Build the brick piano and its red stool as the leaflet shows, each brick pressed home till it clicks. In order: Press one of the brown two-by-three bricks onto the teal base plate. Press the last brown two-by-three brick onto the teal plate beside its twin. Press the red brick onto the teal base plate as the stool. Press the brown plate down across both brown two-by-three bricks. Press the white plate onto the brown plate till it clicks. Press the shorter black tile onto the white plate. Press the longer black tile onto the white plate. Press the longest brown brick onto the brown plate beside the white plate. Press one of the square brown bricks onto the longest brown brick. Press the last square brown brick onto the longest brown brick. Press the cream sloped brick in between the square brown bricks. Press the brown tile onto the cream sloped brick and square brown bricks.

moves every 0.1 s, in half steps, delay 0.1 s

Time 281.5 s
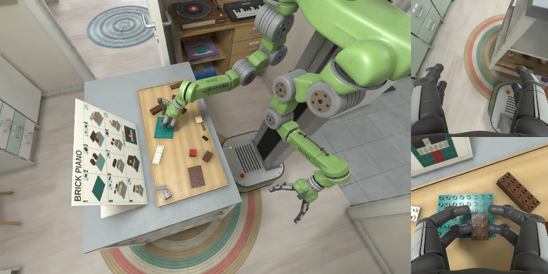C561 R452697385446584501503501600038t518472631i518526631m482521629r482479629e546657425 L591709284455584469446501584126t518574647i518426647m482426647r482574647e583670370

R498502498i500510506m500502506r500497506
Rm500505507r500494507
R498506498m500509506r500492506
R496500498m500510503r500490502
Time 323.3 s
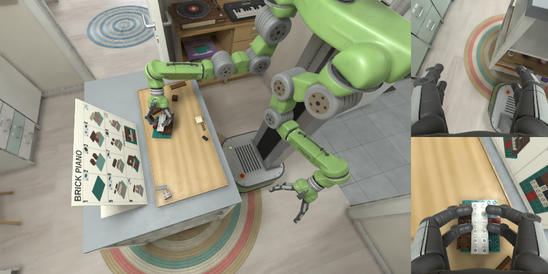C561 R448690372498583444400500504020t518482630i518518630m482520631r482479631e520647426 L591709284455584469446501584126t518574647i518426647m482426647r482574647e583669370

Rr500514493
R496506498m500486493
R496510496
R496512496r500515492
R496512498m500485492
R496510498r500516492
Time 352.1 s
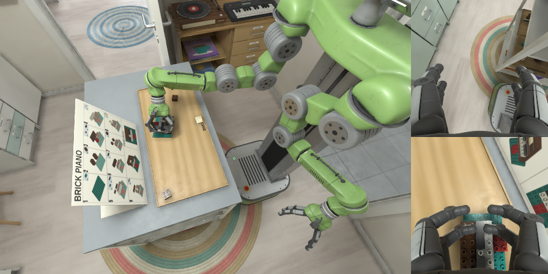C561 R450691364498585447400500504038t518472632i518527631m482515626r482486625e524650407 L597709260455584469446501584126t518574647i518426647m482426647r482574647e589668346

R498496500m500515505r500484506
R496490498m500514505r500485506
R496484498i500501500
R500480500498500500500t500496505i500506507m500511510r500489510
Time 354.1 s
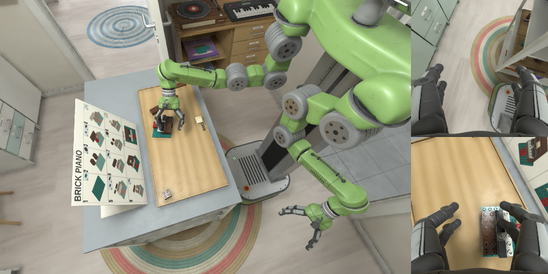C561 R462687369496582444400499504074t518455647i518545646m482545646r482455646e535651410 L597709260454584469446501584126t518574647i518426647m482426647r482574647e589668346

R496530498
hold
Rm500502502
hold
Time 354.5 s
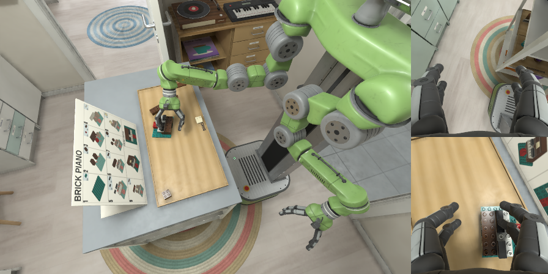C561 R461687369495582444400496504074t518455647i518545646m482543645r482455646e536652410 L598709260454584469446501584126t518574647i518426647m482426647r482574647e589668346

Rm500503502
hold
R498520498m500504502
R498512498
R498500498m500505502
R496488498m500505502
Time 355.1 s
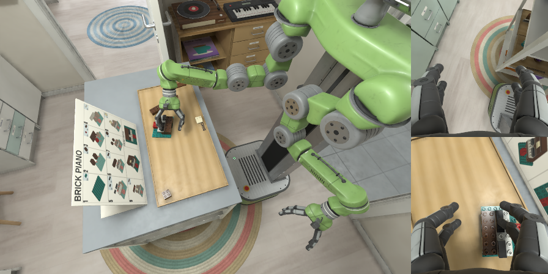C561 R462687369496583444400498504074t518455647i518545646m482545647r482455646e536651410 L597709260455584469446501584126t518574647i518426647m482426647r482574647e589668346

R496476498
R496470502t500503498i500496496m500499499r500503498
R486480518498510498500t500508492i500491489m500492495r500509491
R471494533498520498500t500511488i500488485m500492493r500513485
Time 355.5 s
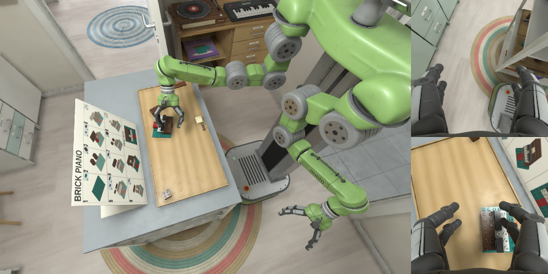C561 R461681370496582443400500507065t518459644i518540642m482545646r482459644e535648411 L597709260455584469446501584126t518574647i518426647m482426647r482574647e589668346

R460502544498528500500t500511487i500490489m500489488r500511487
R455504551496534500500i500497494m500489487r500503493
R455502553496536500500t500503498i500501500m500496496r500499500
R457502553496536502500t500501505i500494497m500495502r500506498
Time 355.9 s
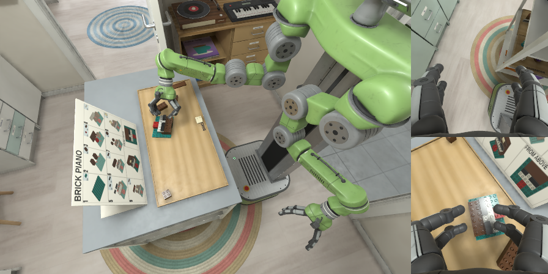C561 R452680382483581444405501531046t518470632i518531631m482532634r482468632e534648415 L597709260455584469446501584126t518574647i518426647m482426647r482574647e589668346

R459502551496536502500t500493506i500499499m500500497r500501499
R457504551496536502500t500498499m500498495r500501499
R457510553498536502500t500502494
R459514552498536502500t500505495i500495499m500498500r500505498
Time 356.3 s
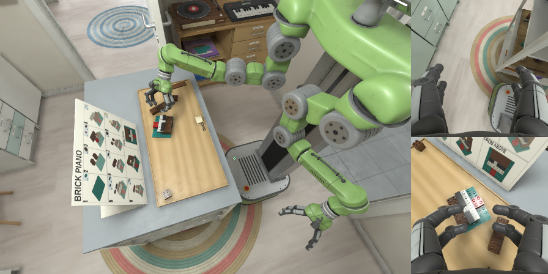C561 R443681394467579448417501555046t518468633i518530630m482530631r482470631e535650418 L597709260455584469446501584126t518574647i518426647m482426647r482574647e589668346

R463522546496536502500t500510495i500486495m500488497r500514494
R466532540498534504500t500500499i500498500m500497499r500501500
R477540527498530504500t500498500i500505502m500502500r500494502
R487542513498524502500i500509503m500506501
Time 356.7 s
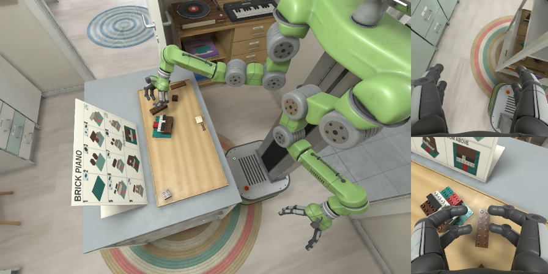C561 R436686403453577457433501574038t518471630i518525629m482526630r482475629e537654419 L597709260455584469446501584126t518574647i518426647m482426647r482574647e589668346

R494538505500514502500
R496530500500508502500
R496518498
hold
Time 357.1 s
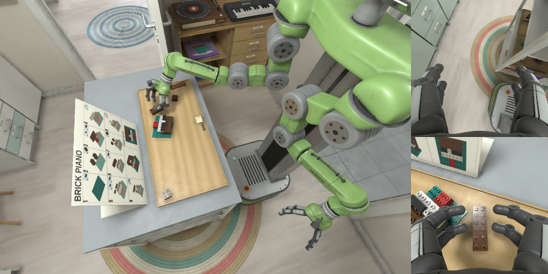C561 R436691404449576460439501579044t518470631i518530630m482529631r482470630e540657418 L597709260455584469446501584126t518574647i518426647m482426647r482574647e589668346

hold
hold
R498516498502500500500
R498524498
R498526498
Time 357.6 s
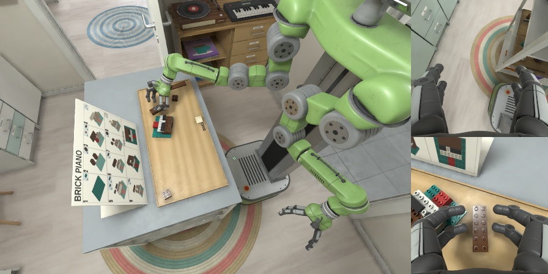C561 R436693404449577461439500579044t518470631i518530630m482529631r482470630e540657418 L597709260455584469446501584126t518574647i518426647m482426647r482574647e589668346

R496522498t500504500i500497500m500497500r500503500
R496518498t500510500i500492500m500491500r500508500
R498514498t500507500i500494500m500494500r500506500
R498510498t500504499i500494498m500494498r500506498
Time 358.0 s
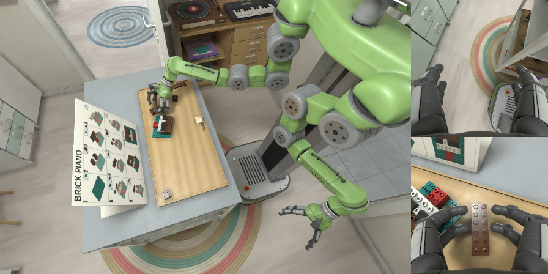C561 R436697403449577461439500579031t518477631i518524630m482523631r482475630e540659418 L597709260455584469446501584126t518574647i518426647m482426647r482574647e589668346

Rt500497500i500498500m500498500r500502500
Rt500500501i500496500m500495500r500504500
Rt500502501i500496501r500504501
Rt500505500
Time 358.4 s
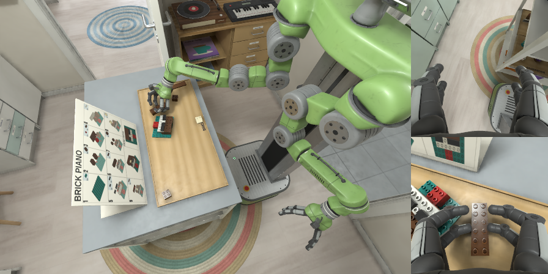C561 R436697403449577461439500579027t518477631i518520630m482520631r482479630e540659418 L597709260455584469446501584126t518574647i518426647m482426647r482574647e589668346

Rt500503499i500499500m500499500r500501500
Rt500505497i500491496m500489495r500510495
Rt500510494i500483490m500481489r500519490
R496498500t500511493i500481489m500477486r500522487
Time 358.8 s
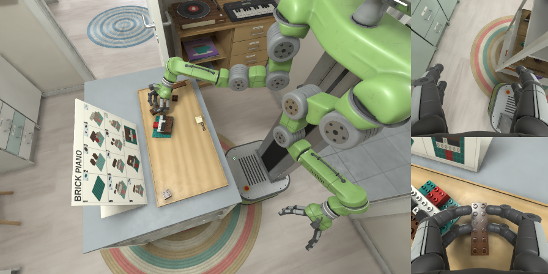C561 R436697403449577461439500579011t518485628i518511627m482520631r482479631e540659418 L597709260455584469446501584126t518574647i518426647m482426647r482574647e589668346

R496490500t500506497i500490495m500480488r500520489
R496482498t500493505i500513508m500498500r500504500
R496478498
R496480498m500497499r500505499
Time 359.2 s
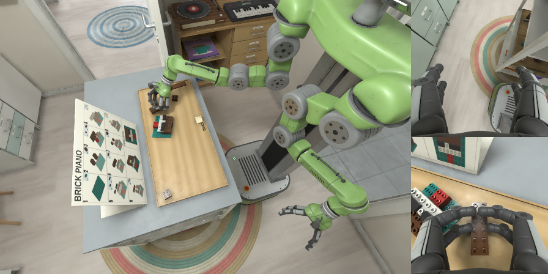C561 R436693404449577461439500579012t518484629i518512628m482520632r482479632e540657418 L597709260455584469446501584126t518574647i518426647m482426647r482574647e589668346

R496486498
Rm500496498r500505498
Rm500495498
Rr500506498
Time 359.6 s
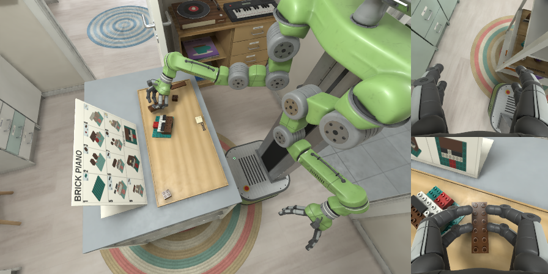C561 R436691403449577461439500579020t518482630i518518630m482520632r482480632e540656418 L597709260455584469446501584126t518574647i518426647m482426647r482574647e589668346

hold
R498502498m500494497r500507497
R500490496502494498500
R501480490502486498500m500493496
R508476477502476498500r500508496
R517476466504468496500m500492496
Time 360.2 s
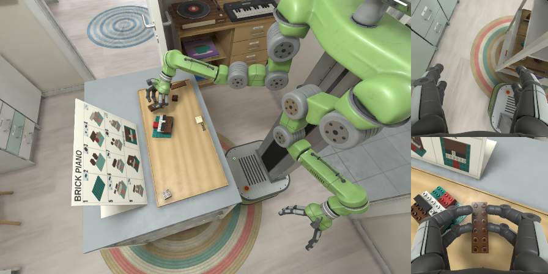C561 R437687402453577458433500574020t518482630i518518630m482520631r482480632e538654418 L597709260455584469446501584126t518574647i518426647m482426647r482574647e589668346

R524480457504464496500
R525484451504462498500m500491496r500509495
R527490451504462496500
R527492451504462496500m500490496r500510495
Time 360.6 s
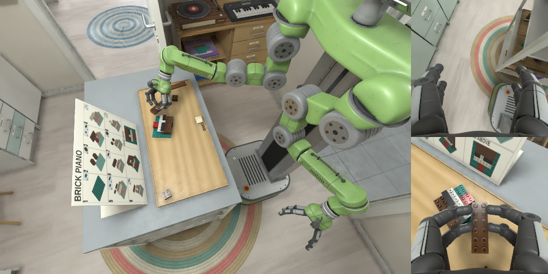C561 R443682392467580449416499554020t518482630i518518630m482521631r482480632e535650417 L597709260455584469446501584126t518574647i518426647m482426647r482574647e589668346

R527494451504462498500
R527494449504462498500m500489495r500511494
R527498451506464495500
R525502453506464497500
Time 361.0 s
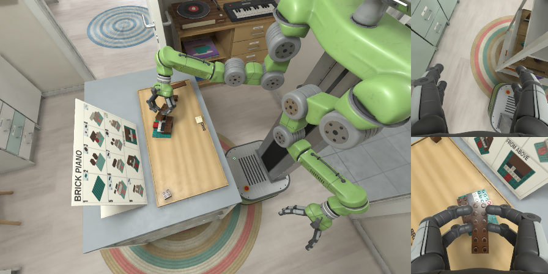C561 R451680381484582445404500528020t518482630i518518630m482521631r482480631e532646414 L597709260455584469446501584126t518574647i518426647m482426647r482574647e589668346

R522510460504468498500m500488494r500512494
R517518468502474498500
R506524481502484500500m500487494
R499526494500492500500r500513493
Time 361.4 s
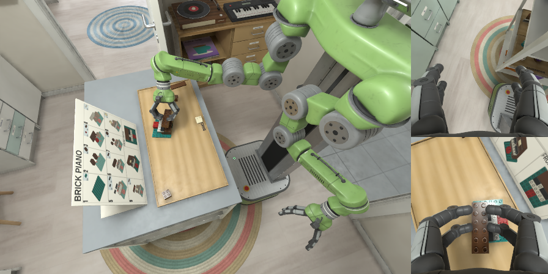C561 R456682373497584445400500506020t518482630i518518630m482521631r482480631e530646411 L597709260455584469446501584126t518574647i518426647m482426647r482574647e589668346

R498518498m500486493
Re513524505
Rm500485493r500514493e512522503
Re512518503
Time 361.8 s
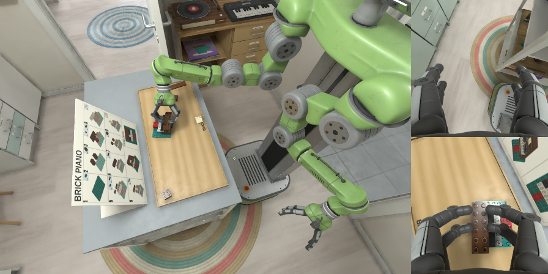C561 R457684373498584445400500504020t518482630i518518630m482521631r482480631e530648411 L597709260455584469446501584126t518574647i518426647m482426647r482574647e589668346

Rr500514492
Rm500484492r500515492e515512505
R496506498
R494510499m500483491
R494512499r500516491
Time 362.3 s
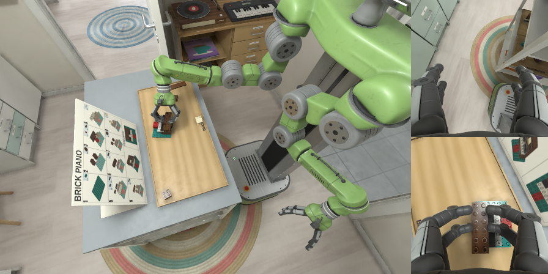C561 R457685373498584445400500504020t518482630i518518630m482521631r482480631e530648411 L597709260455584469446501584126t518574647i518426647m482426647r482574647e589668346

R496512498m500482491
R496514498
R496514498
R494512499m500481490r500517490
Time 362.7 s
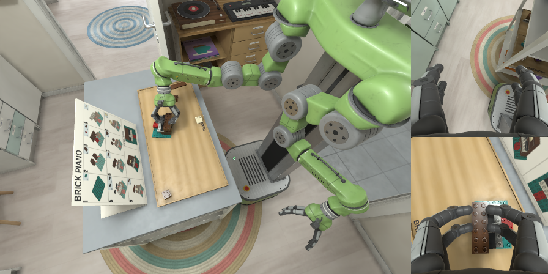C561 R456687373498584445400500504020t518482630i518518630m482521631r482480631e530649411 L597709260455584469446501584126t518574647i518426647m482426647r482574647e589668346

R494512499
R496510498r500518490
R496510498m500480489
R496510498r500518489
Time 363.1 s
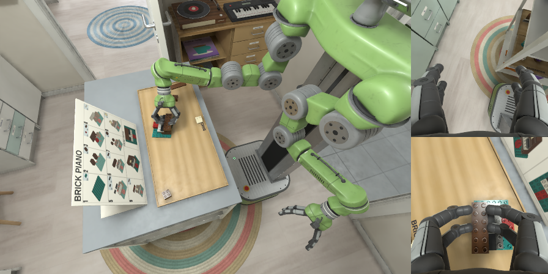C561 R456688373498584445400500504020t518482630i518518630m482521631r482480631e530650411 L597709260455584469446501584126t518574647i518426647m482426647r482574647e589668346

R496510498
R496512498m500479488r500519489
R496514498
Rr500520489
Rm500478488
hold
Rr500521488
Rt500498500i500503500m500480488r500519489
R496512498t500492500i500509500m500485489r500513490
